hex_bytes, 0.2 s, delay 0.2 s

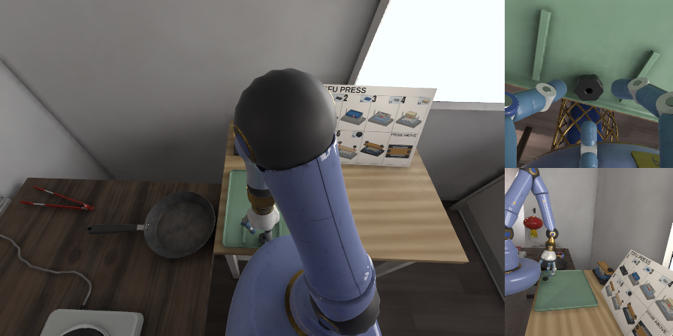R 35 715 244, 5 99 -13, 97 -8 -21, 50, tips 0 -33 147, 29 16 146, -28 16 146. Base. Camera 772, 0 83 56, 100 0 0

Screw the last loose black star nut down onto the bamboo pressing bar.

7FB7FE8067F87FE7FCA62800800800800800800800800800800800800
